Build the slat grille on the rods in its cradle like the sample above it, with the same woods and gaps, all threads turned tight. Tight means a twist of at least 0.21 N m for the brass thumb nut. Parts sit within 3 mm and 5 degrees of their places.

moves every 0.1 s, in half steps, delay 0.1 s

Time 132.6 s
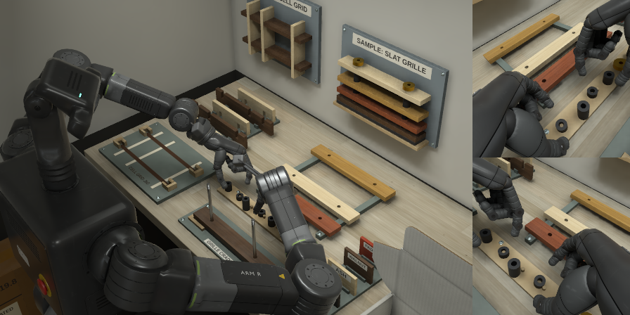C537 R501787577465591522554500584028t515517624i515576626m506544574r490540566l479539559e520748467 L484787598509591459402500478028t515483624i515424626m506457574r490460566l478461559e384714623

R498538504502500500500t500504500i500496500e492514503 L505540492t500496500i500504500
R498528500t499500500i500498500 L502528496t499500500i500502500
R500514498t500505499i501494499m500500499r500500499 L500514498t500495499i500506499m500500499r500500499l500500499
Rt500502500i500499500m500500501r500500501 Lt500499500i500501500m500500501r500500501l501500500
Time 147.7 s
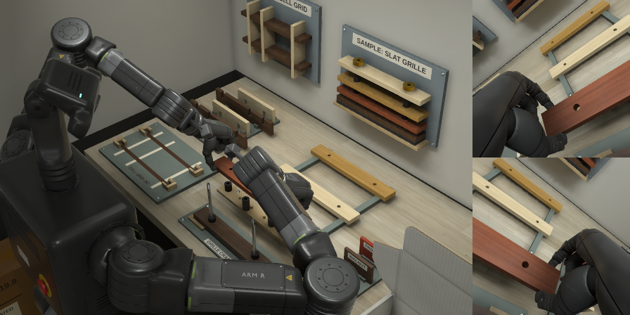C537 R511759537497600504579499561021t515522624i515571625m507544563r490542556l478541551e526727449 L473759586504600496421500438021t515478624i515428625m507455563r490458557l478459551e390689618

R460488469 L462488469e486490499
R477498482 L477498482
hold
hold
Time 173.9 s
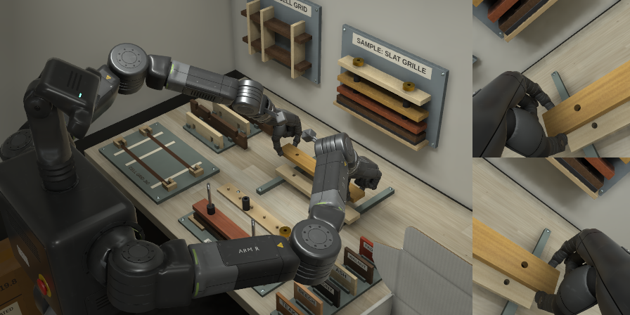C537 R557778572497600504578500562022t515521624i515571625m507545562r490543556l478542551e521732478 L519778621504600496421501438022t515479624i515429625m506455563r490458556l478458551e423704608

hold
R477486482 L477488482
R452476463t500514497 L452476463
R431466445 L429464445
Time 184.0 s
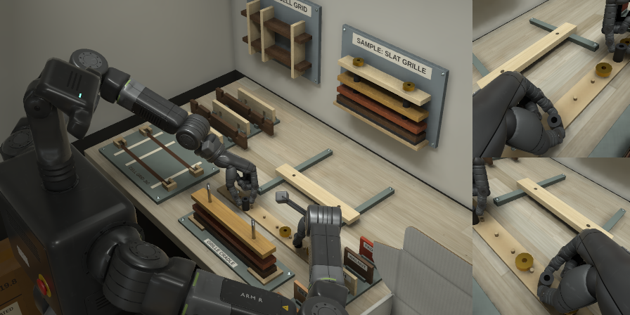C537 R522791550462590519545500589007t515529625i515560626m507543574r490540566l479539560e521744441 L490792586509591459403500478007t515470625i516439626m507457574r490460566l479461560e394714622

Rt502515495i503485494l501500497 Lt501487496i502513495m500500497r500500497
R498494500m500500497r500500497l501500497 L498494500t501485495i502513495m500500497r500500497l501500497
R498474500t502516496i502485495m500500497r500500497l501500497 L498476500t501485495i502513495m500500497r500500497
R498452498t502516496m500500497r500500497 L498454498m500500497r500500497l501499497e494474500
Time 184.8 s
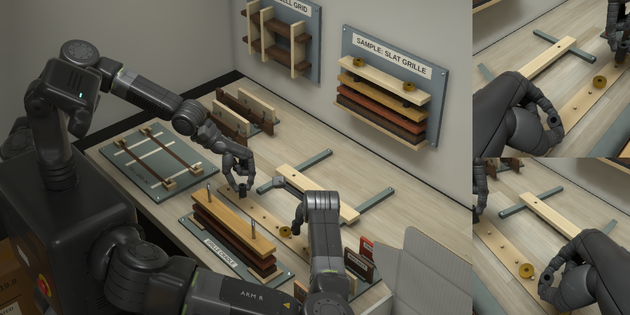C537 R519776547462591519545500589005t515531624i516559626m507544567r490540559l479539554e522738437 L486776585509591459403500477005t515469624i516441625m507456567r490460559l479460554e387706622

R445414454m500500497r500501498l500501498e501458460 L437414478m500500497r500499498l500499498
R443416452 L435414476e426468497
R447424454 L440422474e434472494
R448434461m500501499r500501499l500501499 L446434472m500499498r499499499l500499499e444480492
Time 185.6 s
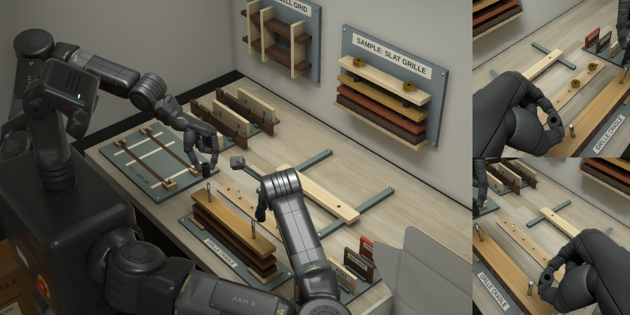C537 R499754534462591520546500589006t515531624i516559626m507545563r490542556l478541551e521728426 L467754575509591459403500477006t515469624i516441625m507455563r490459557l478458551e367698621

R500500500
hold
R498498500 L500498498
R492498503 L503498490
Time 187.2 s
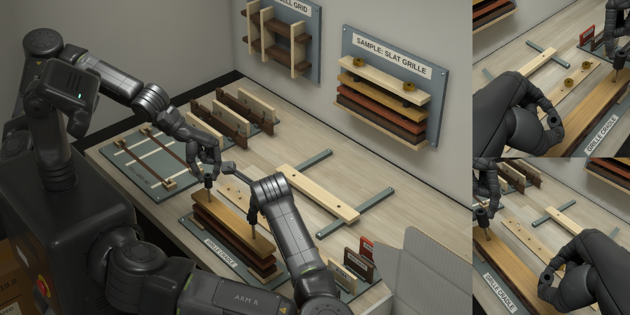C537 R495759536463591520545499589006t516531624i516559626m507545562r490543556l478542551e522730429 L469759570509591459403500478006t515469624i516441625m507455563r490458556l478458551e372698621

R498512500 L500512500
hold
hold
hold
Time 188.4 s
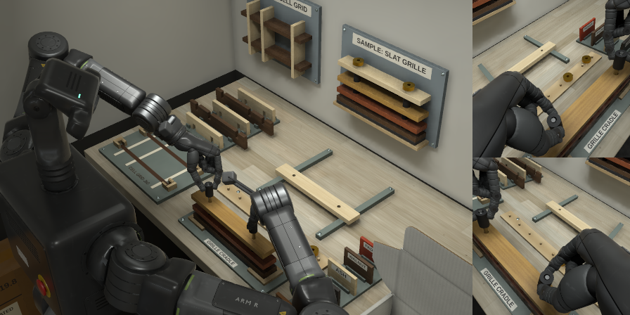C537 R495766536463591520545499589006t516531624i516559626m507545562r490543556l478542551e521733428 L469766570509591459403500478006t515469624i516441625m507455563r490458556l478458551e374701622

R500520498 L498520500
R498512498 L500512500
R498506500 L500506498
hold
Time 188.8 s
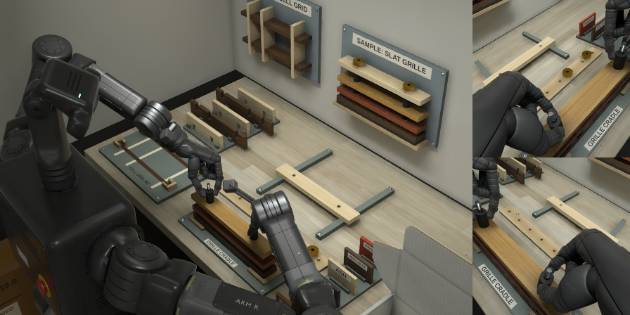C537 R495770536463591520545499589006t516531624i516559626m507545562r490543556l478542551e520735428 L469770570509591459403500477006t515469624i516441625m507455563r490458556l478458551e375703623

hold
hold
Rt500507498i501492497 L500498500t501493498i501507498
R500496498t500499500i500499500 L500496500t500499500i500501500
Ri500501500 Lt500501500i500499500
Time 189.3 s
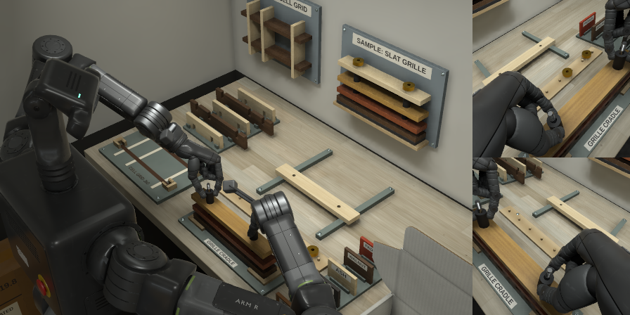C537 R495770536463591520545499589007t516530624i516559626m507545562r490543556l478542551e520735428 L469770570509591459403500478007t515469624i516440625m507455563r490458556l478458551e375703623

Rt500499500i500502500 Lt500501500i500498500
R498498500t500499500i500502500 Lt500502500i500498500
Rt501498500i500503500 Lt500502500i499497500
Rt500492500i499509500m500499504r500498503l501498502 Lt500508500i499491500m500501504r500500503l500502502
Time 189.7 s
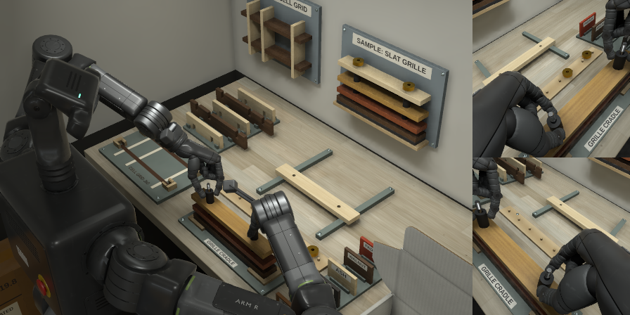C537 R495770536463591520545499589010t516528624i516562626m507545562r490543556l478542551e520735428 L469770570509591459403500477010t515472624i516438625m507455563r490458556l478458551e375703622

R500498498t499487500i499514499m500500505r500499503l500499503 L498498502t500513500i500485500r500501504l501502503
R512492493t499488500i500513499m500499504r500498506l501498506 L495492514t500510500m499501508r500503505l501502506
R527484488t499494500m499499507r500500504 L494484528i500493500m499501507r500501505
R547476489498502498500i500503500m499499507r500500502l500500503 L501478548504498502500m500500506r500500504
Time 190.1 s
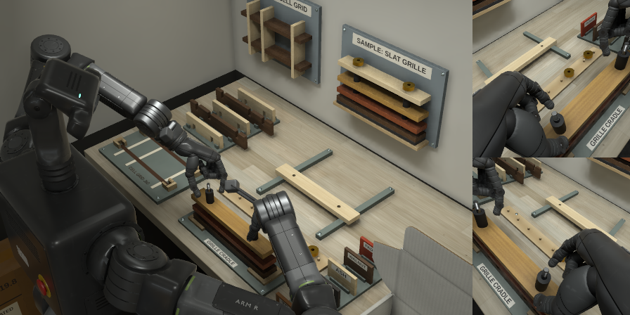C537 R498769535463591520545499589030t515515625i515577625m507544569r490541562l479539557e520734426 L468769573509591459403500477029t515483624i515423625m506457571r490460562l479461557e373702622

R564478498496506496500r500500502l500500502 L514478561506494502500r500499503l500500502
R575496523493512491500r500500502 L542496567510488505500r500500502l500500502
R579518549489518489500r500500502e518500559 L568518567514482507500m500500501r500500502e564486498
R582532563487520487500r500500502l501500501e519504575 L580532565516480507500e585488494
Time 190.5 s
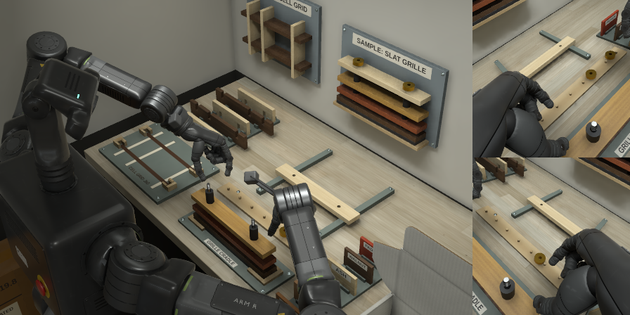C537 R513768539469593518552501585031t515515625i515578625m506544574r490541564l478539559e522733431 L476768586509594466405498470030t515484624i515423625m507456574r490460565l479461559e378700622

R584534566487522485500e515506579 L584534566518478507500e587494490
R580534563489522483500r500499501e511510579 L582532563518480507500e589502488
R578532561489522483500r500499501e507508583 L580530561518480507500e589506484
R578532563489520483500e504506586 L580532561518478507500e590512480
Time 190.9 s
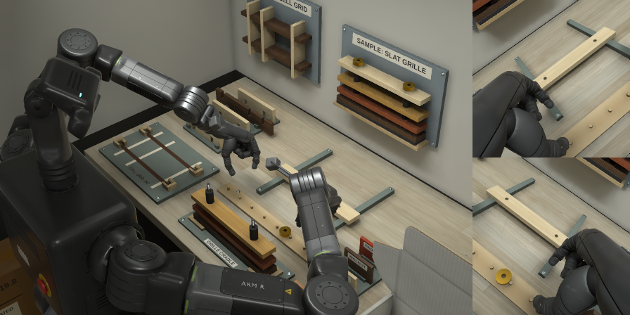C537 R531776552481597513565502576030t515515625i515578625m506544574r490541566l479539559e524734448 L493776601507597478410497456030t515484624i515423625m506456574r490460566l479461559e396699619

R578530563489520485500 L580530561518478505500e592518474
R580534563489522485500 L582532563518478505500e590522470
R578530561489522485500 L578530561518480505500e589526462
R563526550491518485500 L563526548514484505500
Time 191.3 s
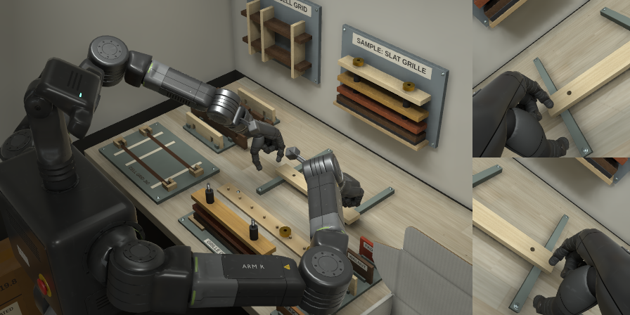C537 R546782564490599508574502567030t515515625i515578625m506544574r490540566l479539559e524734462 L508782612505599489417498445030t515484624i515423625m506456574r490460566l479461559e410702615

R544518537493512489500 L546516535512488503500
R521510517496506494500 L523508518
R506500504
L498498500500498500500
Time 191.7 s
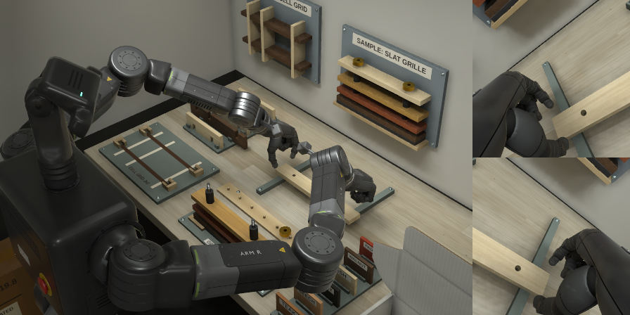C537 R554785570496600504579501562030t515515625i515578625m506544574r490540566l479539559e521734475 L516785619503600496421500439030t515484624i515423625m506456574r490460566l479461559e421707610

hold
L498498498
R500500500 L498500498
R500506502 L500506500
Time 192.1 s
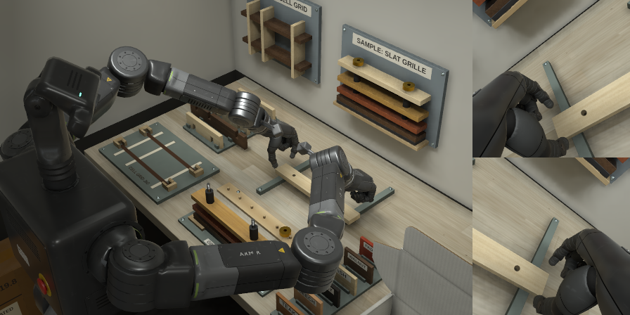C537 R554785570496600504579500562030t515515625i515578625m506544574r490540566l479539559e521734474 L516785619503600495421500438030t515484624i515423625m506456574r490460566l479461559e422707610

R500516504 L500516502
R500528504 L500526502
R500534502 L498532502
R500530500 L498530500
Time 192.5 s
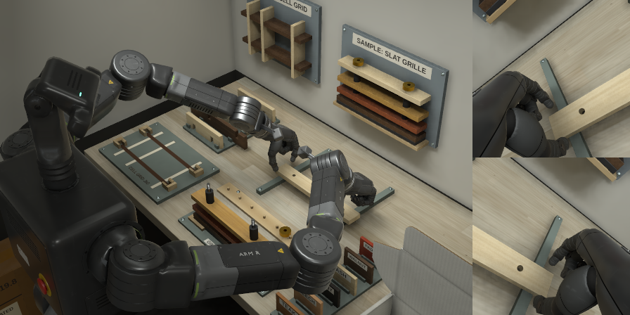C537 R555791571496600504579501562030t515515625i515578625m506544574r490540566l479539559e520737476 L517791620503600495421500438030t515484624i515423625m506456574r490460566l479461559e423710609

R498522500 L498524498
hold
R498502498
hold
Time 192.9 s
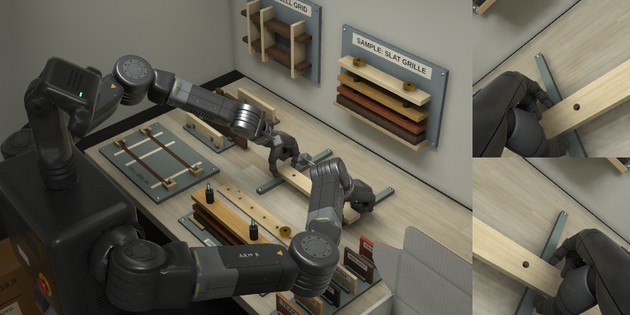C537 R555794571496600504579500562030t515515625i515578625m506544574r490540566l479539559e520739476 L517794620503600495421500439030t515484624i515423625m506456574r490460566l479461559e423712609

L498498500
Rt500503500i500497500 Lt500497500i500503500
Rt500506500i500495500 Lt500495500i500505500
Ri500495500 Lt500495500i500505500
Rt500505500i500495500 Lt500496500i500505500
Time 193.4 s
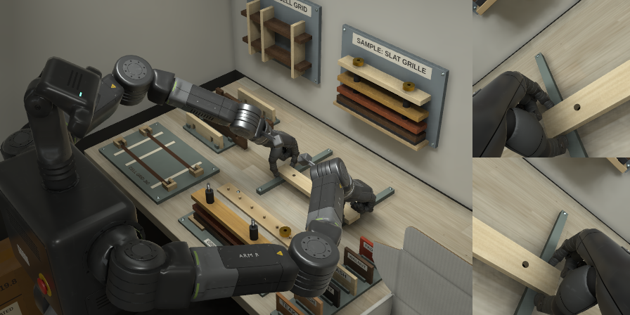C537 R555794571496600504579500562024t515520625i515574625m506544574r490540566l479539559e520739476 L517794620503600495421500438024t515480624i515427626m506456574r490460566l479461559e423713609

Rt500501500i500495500 Lt500501500i500506500
Rt500502499i500497499 Lt500496499i500505499m500500499
Rt501508498i501493498m500500499r500500498l500500499 Lt500490498i501509498m500500497r500500497l500500498
Rt501515497i501488497m500500497r500500497l500500497 Lt501484497i502512497l501500497
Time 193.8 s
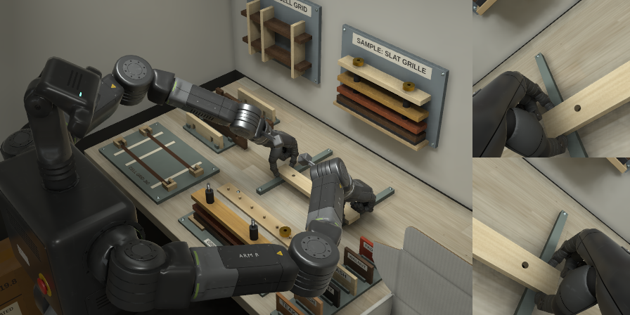C537 R555794571496600504579500562022t515520624i515572625m506544574r490540566l479539559e520739476 L517794620503600495421500438022t515480624i515429625m507456573r490459565l479461559e423713609

R498492498t501515497i501487497r500500497l501500497 L498494498i502513497m500500497r500500497
R496474498m500500497r500500497 L496476496t501485497i502514497m500500497r500500497l501499497e500480498
R490454493i502487497m500500497r500500497l501501498 L491454491m500500497r500500497
R471444478m500500497l500500498 L472442476m500500497r500500497l500500498
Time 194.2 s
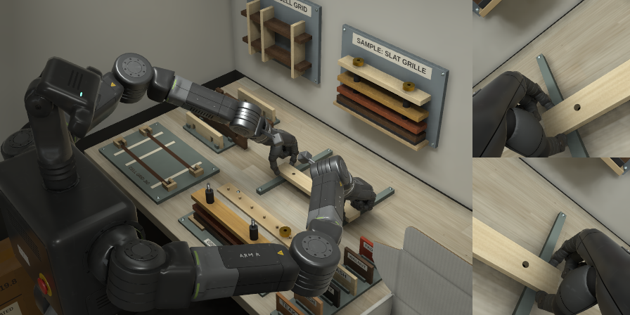C537 R554790571496600504579500562021t515522624i515572625m506544570r490540562l479540556e521737475 L516790619503600496421500438021t515479624i515429625m507456569r490460561l479460555e422709609

R448444461m500500497r500500497l500500498 L448444461m500500497r500500497l500500498
R433444448m500500497l500500498e518478443 L433446448
R426446443m500500497r500501497l500501498e516476443 L426446441m500500497r500499498l500499498
R424448441e512478447 L424446439
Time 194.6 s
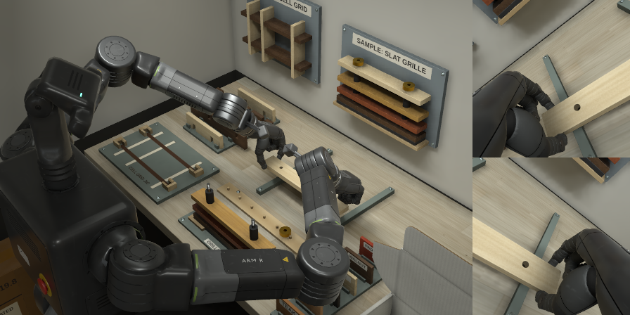C537 R542779561497600504579500562021t515522624i516572625m506544566r490540559l479540553e524733464 L504779610504600496421500438021t515479624i515429625m507456566r490459558l479460553e412699614

R424448441m500501497r500501498l500501498e507482452 L424448441
R424448441e507478454 L424448441m500499498r499499499l500499499
R424448441 L424448441e452462503
R424446441r500501499l500501499 L424448439e452458499
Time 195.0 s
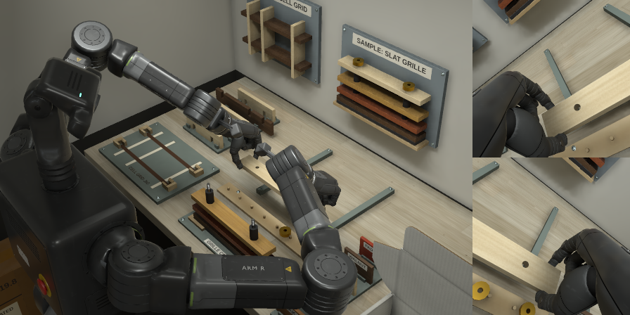C537 R527768549497600505579500562021t515522624i516572625m506545563r490541557l478541551e526728454 L488768598504600496421500438022t515479624i515429625m507455563r490458557l478458552e400690616

R424446441 L426448441r500499499
R428454443 L428454443
R433462448r499501500 L433462448
R445476456 L445478456
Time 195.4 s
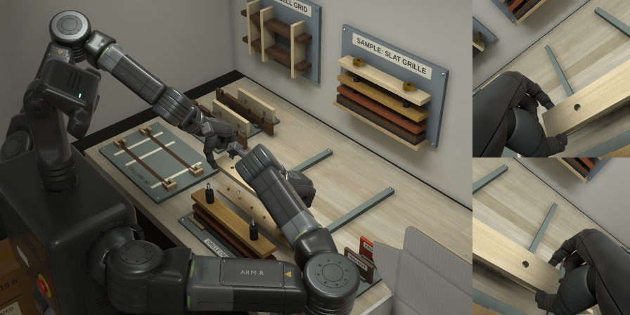C537 R512759537497600505579499562021t515522624i516572625m506545563r490542556l478542551e526725448 L474759586504600496421501438022t515479624i515429625m507455563r490457556l478458551e391684615

R458490467 L458492467e486486495
R477498482 L477498482e494490496
L492498493
hold
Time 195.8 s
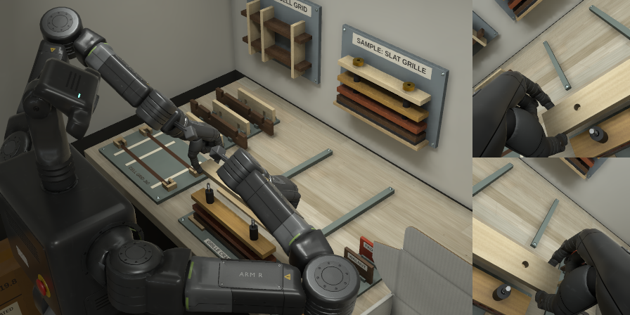C537 R507758533497600504579500562021t515522624i516572625m506545563r490543556l478542551e526724447 L468758582504600496421500438022t515479624i515429625m507455563r490457556l478458551e388682615

hold
R487500491 L487500491
R473500482 L475500482
R467500478 L471500478
